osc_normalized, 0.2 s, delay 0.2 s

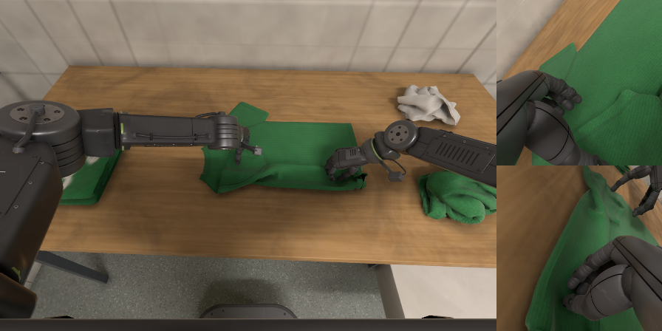R 487 -253 816, 0 0 -100, 20 98 0, 6, tips 13 30 104, 18 49 105, 4 49 105, -11 49 102, -23 51 92. L 564 18 839, 0 0 -100, -97 25 0, 70, tips 12 2 104, 18 -80 105, 3 -80 105, -11 -80 102, -23 -81 89. Base. Head 0 55. Camera 126 -1 1394, 57 0 -82, 0 -100 0

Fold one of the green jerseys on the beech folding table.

[0.000, 0.000, 0.000, 0.000, 0.000, 0.000, 0.82, 0.000, 0.000, 0.000, -0.006, -0.005, -0.007, -0.006, -0.002, 0.003, 0.000, 0.000, 0.000, 0.000, 0.000, 0.000, 0.002, 0.000, -0.017, 0.000, 0.000, 0.000, -0.74, 0.000, 0.000, 0.000, 0.000, 0.000, 0.000, 0.000, 0.000, 0.000, 0.000, 0.000, 0.000, 0.000, 0.000, 0.000, 0.000, 0.000, 0.000, 0.000, 0.000]
